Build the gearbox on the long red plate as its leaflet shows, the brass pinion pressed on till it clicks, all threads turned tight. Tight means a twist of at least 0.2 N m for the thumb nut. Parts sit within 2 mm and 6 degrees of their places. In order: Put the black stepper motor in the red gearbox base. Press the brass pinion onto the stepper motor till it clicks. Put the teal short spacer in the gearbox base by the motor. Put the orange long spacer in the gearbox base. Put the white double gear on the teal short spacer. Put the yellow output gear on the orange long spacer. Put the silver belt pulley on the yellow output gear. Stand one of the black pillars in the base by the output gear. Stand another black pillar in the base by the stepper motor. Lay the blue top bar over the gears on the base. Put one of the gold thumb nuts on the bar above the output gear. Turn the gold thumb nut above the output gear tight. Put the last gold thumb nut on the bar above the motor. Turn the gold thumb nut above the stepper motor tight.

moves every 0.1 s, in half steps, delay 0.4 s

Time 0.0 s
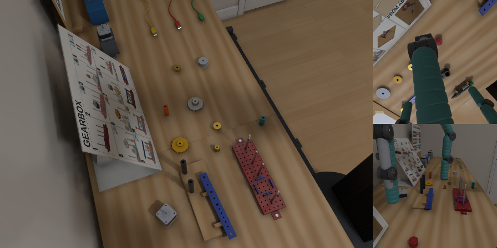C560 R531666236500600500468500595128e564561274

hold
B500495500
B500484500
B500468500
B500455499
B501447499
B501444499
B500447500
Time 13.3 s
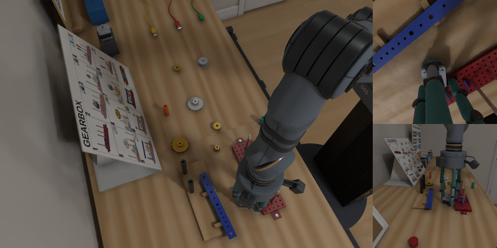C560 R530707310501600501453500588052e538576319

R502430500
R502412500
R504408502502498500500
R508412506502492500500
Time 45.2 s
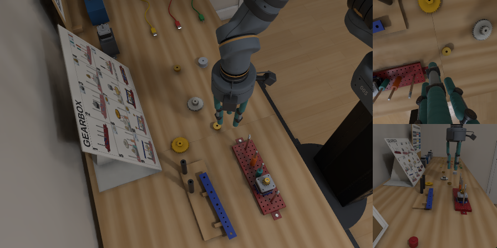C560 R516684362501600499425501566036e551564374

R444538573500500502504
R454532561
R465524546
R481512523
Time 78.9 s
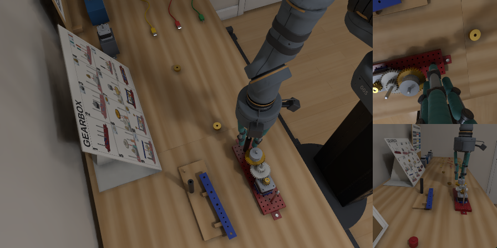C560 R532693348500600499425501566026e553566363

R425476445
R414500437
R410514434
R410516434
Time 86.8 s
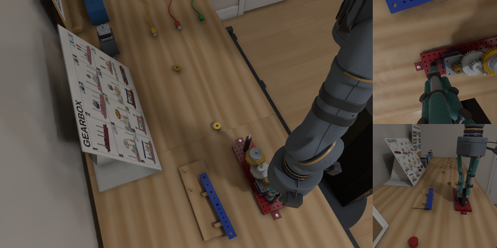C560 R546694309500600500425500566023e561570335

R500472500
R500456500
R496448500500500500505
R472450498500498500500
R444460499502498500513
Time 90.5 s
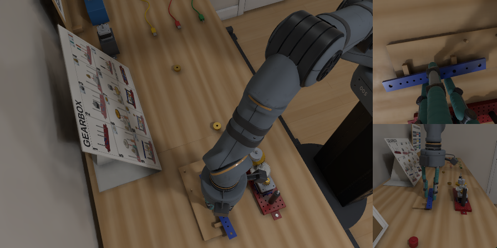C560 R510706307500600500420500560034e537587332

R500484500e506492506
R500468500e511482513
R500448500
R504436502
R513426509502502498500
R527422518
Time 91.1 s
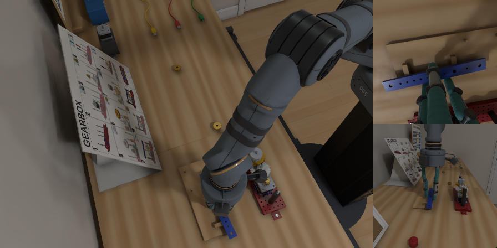C560 R510705307500600500420500560033e537586333

R544432531500504500500
R560446542500504500500
R569462548500504498500
R571474550500504496500
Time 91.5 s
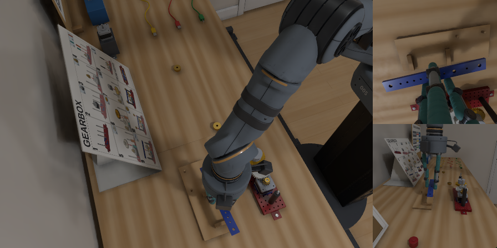C560 R511692308499600500421500561033e542577337

R573482550500504498500
R573484550502504498500
R562486542502504498500
R544490531
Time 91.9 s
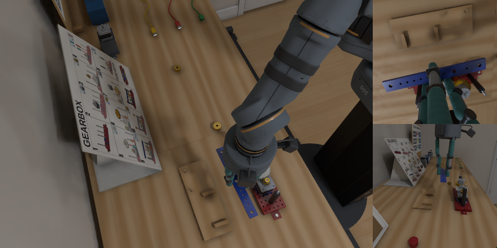C560 R525679318499600499423500563033e555562349

R523496515500502498500
hold
hold
hold
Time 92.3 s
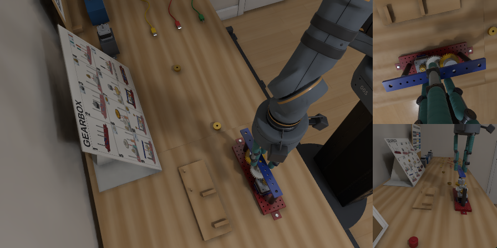C560 R539675328498600499424499565033e565555356

R500500500
hold
hold
R498514500
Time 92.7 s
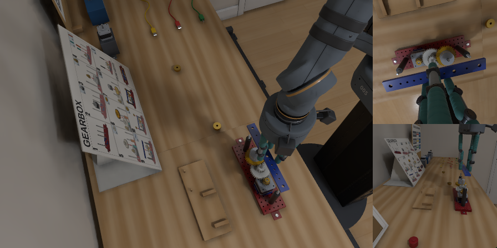C560 R541675329499600499425500566033e565555357

R498530502502500500500
R498536500
R500534498
R500526500e494518492
R500520502e498518498
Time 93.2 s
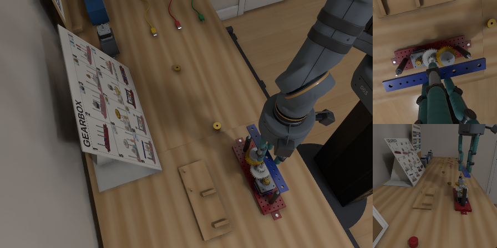C560 R541678329499600500425500566033e563557355

R500518500e496514496
R500518500e494512494
R500518500e490508491
R500516500e492508492
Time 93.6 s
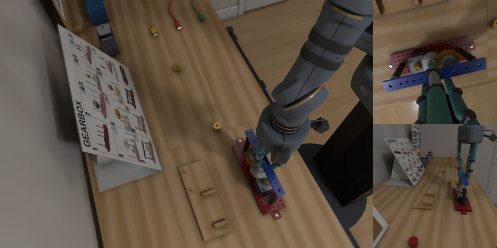C560 R540684329499600501425499566033e562560352

hold
hold
hold
R500500500500500498513
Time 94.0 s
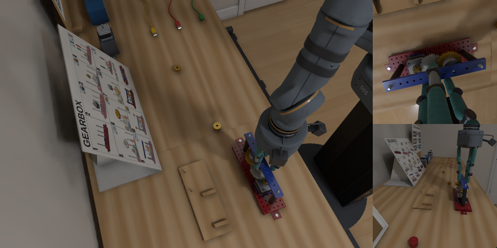C560 R540688329499600500425499566033e560563351

hold
hold
hold
hold
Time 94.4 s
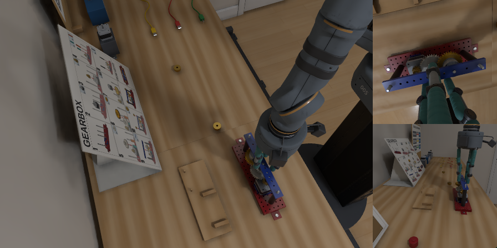C560 R540689329499600500425499566033e560564350

hold
R500490500
R498478504500498500500
R484464525500492500500
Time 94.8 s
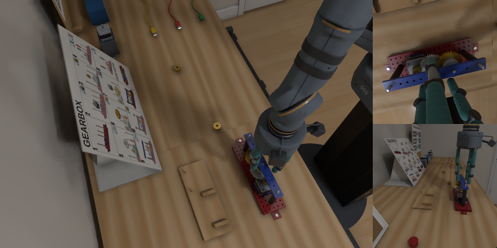C560 R540689329500600500425500566046e559564350

R471460550500484500500
R457472576500478500500
R449490587500474500500
R444500591500472500500
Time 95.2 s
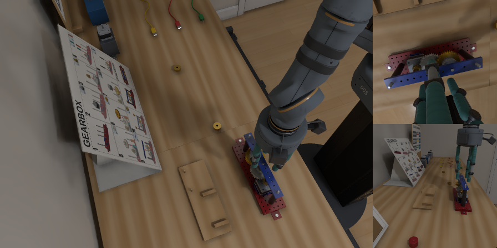C560 R540685330500600500424500565046e560562352

R444506591502470500500
R446510593502470500500
R444514591502472502500
R444520591502472502500
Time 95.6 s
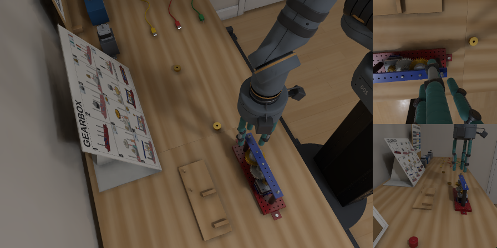C560 R528680349500600499412500548046e557559367

R447524589502470500500
R447526589502470500500e469538552
R445526589502472502500
R446524591500472502500
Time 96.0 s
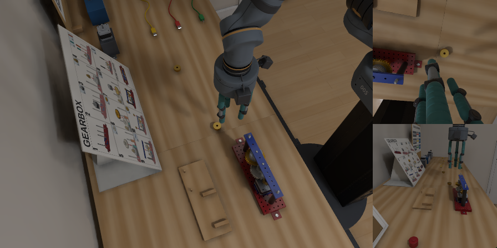C560 R516684369500600499404500527046e549563379

R447524589500470502500
R445526587502470502500
R445526587502472502500
R447526589502472502500
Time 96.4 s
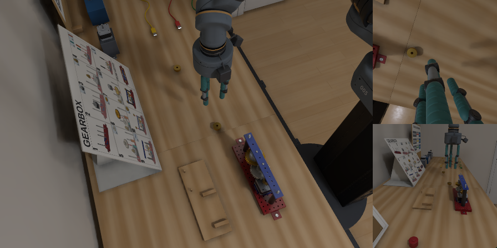C560 R504689389501600499400501506046e542571391

R447526589502472502500
R445526589502470502500
R445524585502472502497
R454520571502476504500
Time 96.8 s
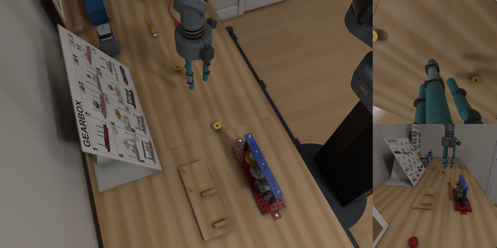C560 R492695408501600499401501484046e534581402

R465516552502482504500
R480508529502490502500
hold
hold
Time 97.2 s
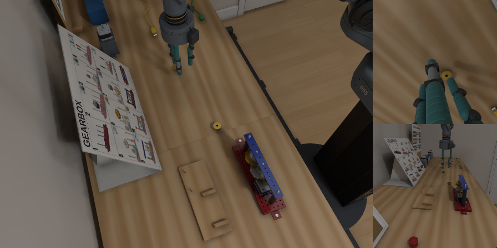C560 R482699425501600499406501466045e529592410

hold
hold
hold
R500522498
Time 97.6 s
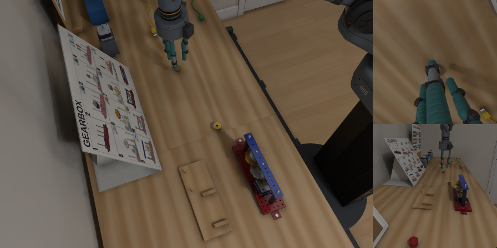C560 R479701430500600499409500460043e527599413

R500542498
R498546500
R498536500
R500520500
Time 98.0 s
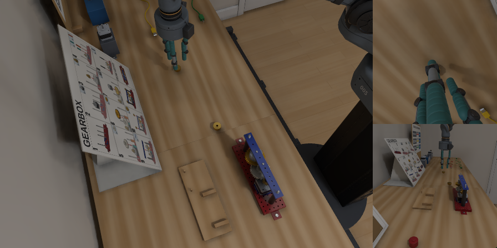C560 R478701430500600500408500460043e527599413

hold
hold
hold
hold
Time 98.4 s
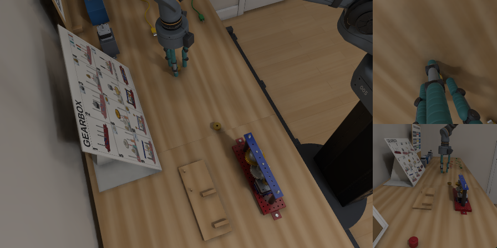C560 R478710430500600500408500460043e525606413

R500500500500500500460
R500500500500500500460
R500500500500500500460
R500500500500500500464
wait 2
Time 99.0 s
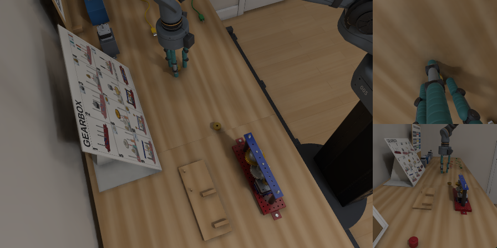C560 R478710430500600500408500460042e525605413

hold
hold
R500480500
R502456496500498500500
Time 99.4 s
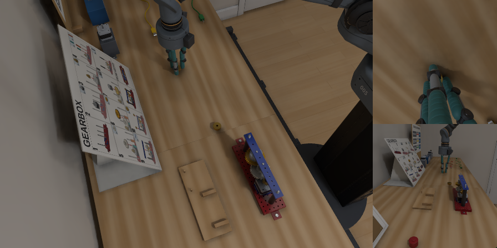C560 R478710430500600500408500460025e525605413

R518442473500488500500
R537442446500478498500e530424476
R549452425500472498500e536422464
R557464413498468498500e536432460
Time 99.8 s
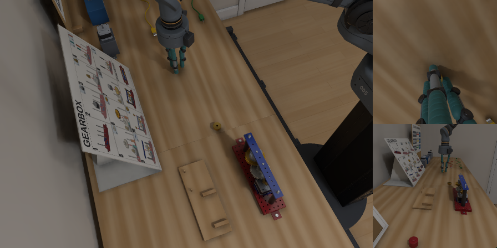C560 R478706429499600500409499459025e526601413

R558470409498464498500
R558470409498464498500
R560470409498464498500
R560470409498464498500
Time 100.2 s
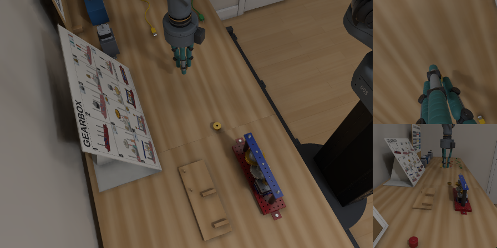C560 R487696417499600501417499444025e532588408

R558472409498466496500
R558472409498464496500
R558472409498464498500
R558470409498464498500
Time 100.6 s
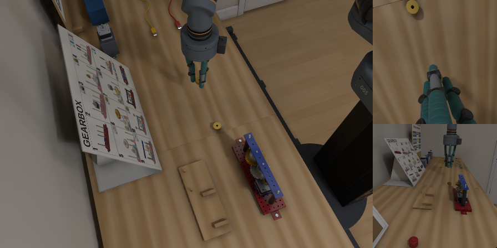C560 R500690397498600501435499424025e540575397

R558470409500464498500
R558472409500464498500e543474452
R558472409498466498500
R557472413498466498500
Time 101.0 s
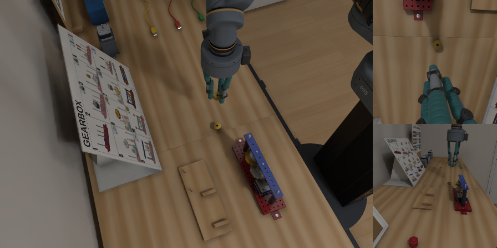C560 R515682375499600500461499408025e551563383

R547476425498470498500
R534482442498478498500
R518490467498488498500
R507496490500496498500
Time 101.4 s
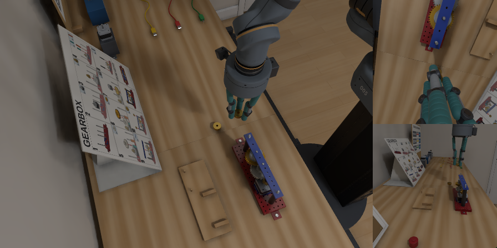C560 R526677359499600500483500401025e559558376

R500500500
hold
hold
hold
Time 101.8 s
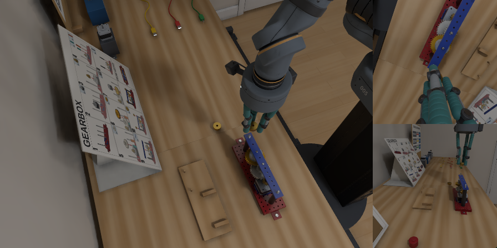C560 R532673348499600500497500400025e564555370

R500514500500488500500
R498528498500480500500
R498538498500486500500
R500540500
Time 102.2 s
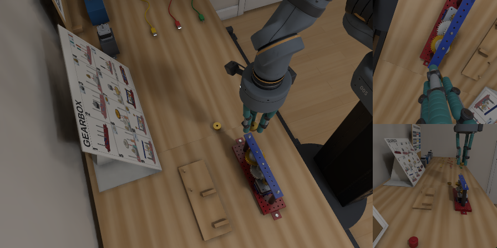C560 R532673348500600500497500400025e564555370

R500532502
R500520500
R500516500
R500516500
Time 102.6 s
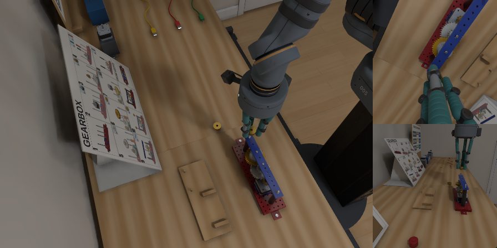C560 R532680348500600500507500400025e560558367

R500510500
hold
hold
R500504500498546500500
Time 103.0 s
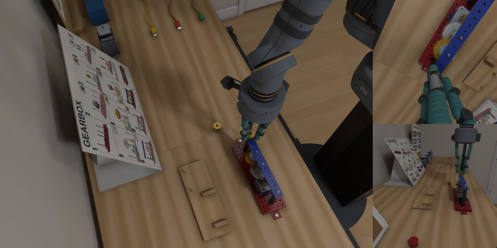C560 R532685348500600500507500400025e557561366

R500504500498592500500
R500504500500608500500e506506504
R500504500500610498500
R500504500500610498500
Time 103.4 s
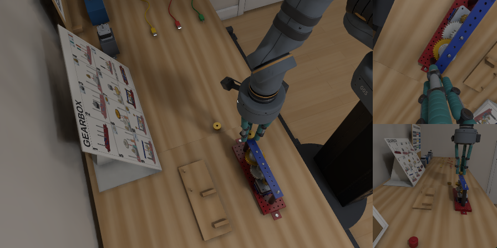C560 R532685348500600500502500400025e557561365

R500504500500610498500
R500504500500610498500
R500504500500612498500
R500504500500612500500
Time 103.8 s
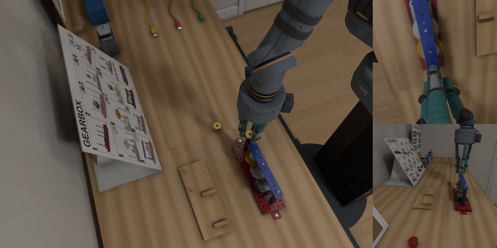C560 R532685348500600499429499429025e558562366

R500504500498610500500
R500504500498610498500
R500504500500610498500
R500502500500610498500
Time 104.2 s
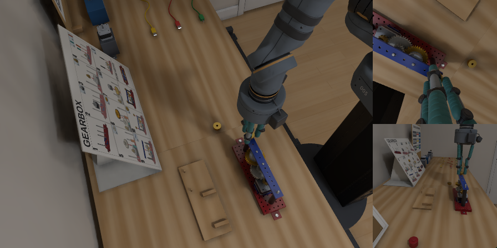C560 R532685348499600500401499516025e558562366

R500502500498612500500
R500502500500612500500
R500502500500610498500
R500502500498610498500
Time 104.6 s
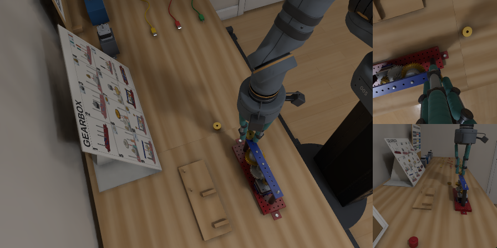C560 R532686348500600500445500583025e558562366

R500502500498610500500
R500502500500610500500
R500502500500610500500
R500502500500610500500
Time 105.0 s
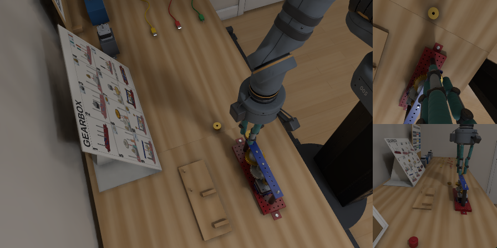C560 R532686348500600500515500599025e558562366

R500502500500610500500
R500502500500610500500
R500502500498610500500e533528518
R500502500498610500500
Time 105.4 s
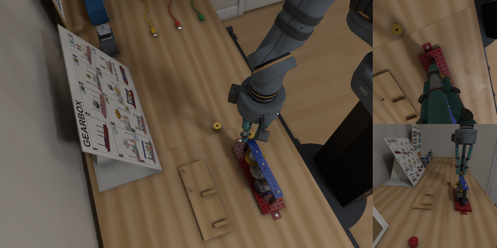C560 R532686348500600500583501555025e559563366

R500502500498604500500
R500502500500586498500e510506505
R500502500500560500510
R500502500500532500500
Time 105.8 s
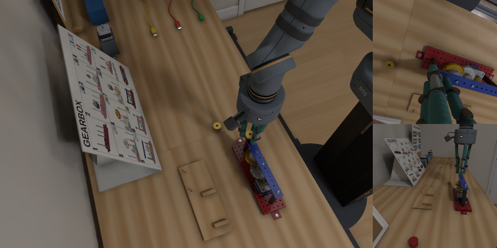C560 R532686348500600500597500475025e562565368

hold
hold
R500500500500492500500
R502498500500454502500
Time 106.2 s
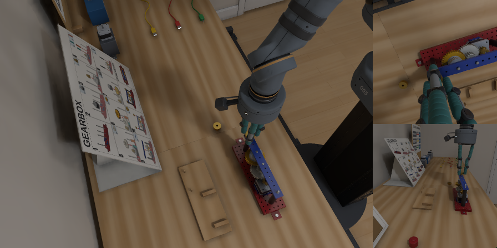C560 R532686348499600499568500427028e564567369

R500500500500414502500
R500500500500398500500
R500500500500394500500
R500500500500394500500
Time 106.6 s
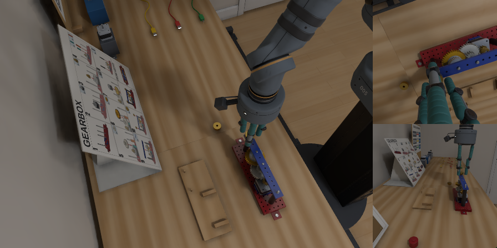C560 R532686348500600499572500430035e564568369

R500500500500394500500e494500498
R500500500500394500500
R500500500500394502500
R500500500500394502500
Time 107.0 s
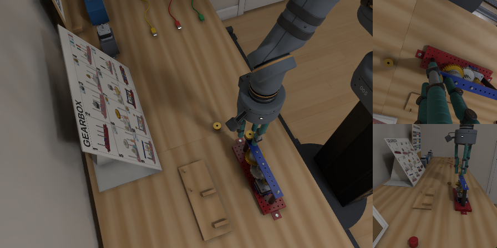C560 R532686348500600499600500501035e563566369

R500500500502394500500
R500500500502394500500
R500500500500394500500e498498500
R500500500500394500500
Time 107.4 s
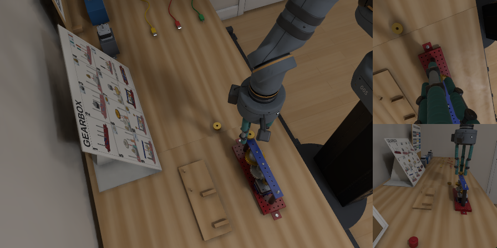C560 R532686348499600499569501573035e561565368

R500498500500394500500
R500500500500394500500
R500500500500394500500
R500500500500394500500
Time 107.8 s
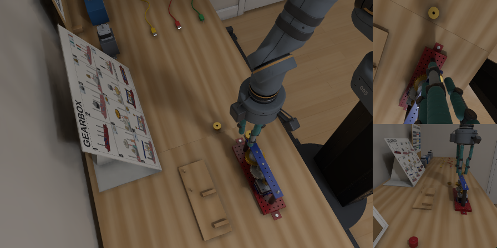C560 R532686348500600499484501599035e560564367

R500500500502394500500e502500498
R500500500500394502500
R500500500500394500500
R500500500500394500500
